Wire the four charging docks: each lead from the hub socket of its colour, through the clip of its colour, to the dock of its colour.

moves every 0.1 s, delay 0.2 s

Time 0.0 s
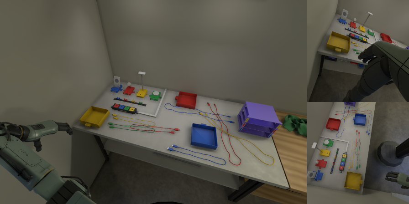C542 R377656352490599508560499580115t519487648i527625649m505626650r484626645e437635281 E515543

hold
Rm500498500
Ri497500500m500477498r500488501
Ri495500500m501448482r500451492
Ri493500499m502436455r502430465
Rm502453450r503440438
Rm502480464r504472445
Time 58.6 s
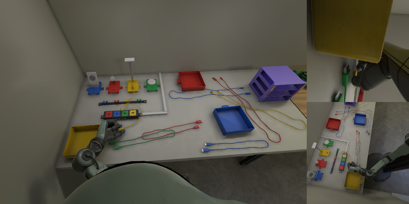C551 R457679345569555546448494585004t518541649i521575651m508552590r487548579e500669244 E483551

Rt503508497i502489496m500500498r500500498
Rt503513495i503483494m500499496r500500496
R501503500t503514495i503482494
Ri503483495m500500496r500500496
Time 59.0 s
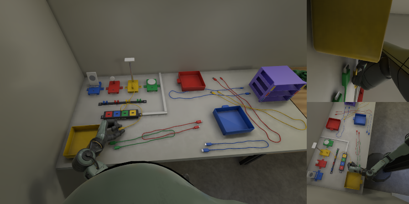C551 R457679345569555546448494585001t518543648i521574650m508552588r487548578e500669243 E483551

Rm500500496r500500497
Rm500500496r500500497
Rm500500496r500501497
R501502500
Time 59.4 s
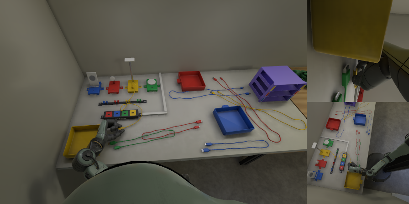C551 R457679345569555546448494585000t518543648i521574650m508552583r487549573e500669244 E483551

R501498500m500500496r500501497
R500493500
R498481501499499501500t502511497i502486496m500501497r500501497
R494473502499496501500t502507498i501491497m500501498
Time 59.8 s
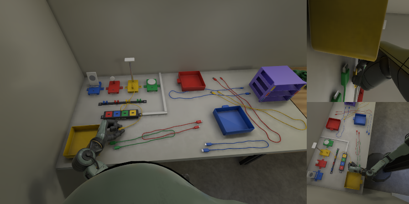C551 R457678345569556546448495585001t518542648i522573650m508552578r487550570e500669244 E483551

R487474503498491502500t501506499i500493498m500501498r500502499
R480479505496486504500m500501499
R476484507495483505500t501508498i501493498
R475488508495482505500t502510497i502491497
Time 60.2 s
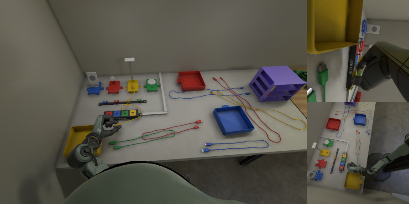C551 R451667346560560552437496578003t518541649i521572650m508554576r487552568e497669246 E483551

R475492508495482504500t502512497i502490497
R475494508495483504500t502513496i502488496
R475498509494483504500t502514496i502487496r500500499
R476501509494483504500t502515495i502485495
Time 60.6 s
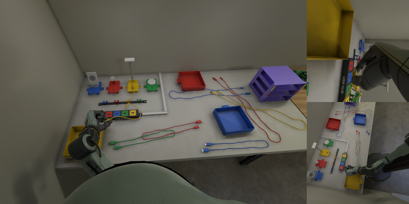C551 R438663350541568561419497558002t518542648i522572650m508554576r487552568e493669250 E483551

R481503507495486503500
R487503505497490502500
R493502502498494502500
R498501500499498501500t502513496i501488496
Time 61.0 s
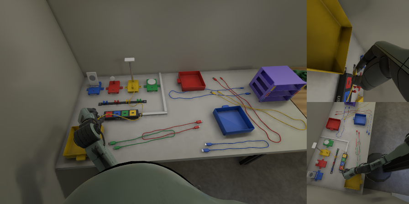C551 R429664353525574563408497540002t518542648i522572650m508554576r487552567e490668255 E483551

Rt502508498i501492498
Rt502506498i501494498
R500501500501500500500r500500501
R501506501504500499500
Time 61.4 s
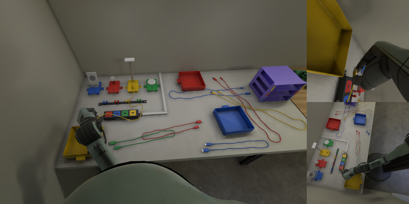C551 R428665353523574563408497538003t518542648i521573650m508554576r487552567e490668255 E483551

R502511502507501497500m500500501
R502515503508501496500
R501516504506500497500
R501511504498500501500
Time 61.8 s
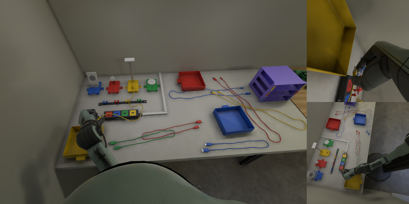C551 R429669355527568569408497539003t519541648i522573650m508554577r487552568e493669251 E483551

R501505503489500505500
R502502503485499506500t501508498i501493498
R502502503484499506500
R501502503484499507500
